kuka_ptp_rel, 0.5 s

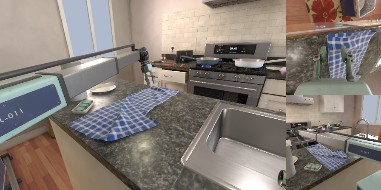R joints -27 94 275 275 -22 -100 15, 961 373 952, 6 -37 -93, 15 -91 38, 45. Torso joints 602. Base. Camera 283 -311 1232, 61 70 -37, 75 -66 -3

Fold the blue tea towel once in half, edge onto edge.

PTP_REL {A1 2.28, A2 1.97, A3 -47.9, A4 -47.9, A5 3.32, A6 1.91, A7 -15.16}
GRIP(39.6)
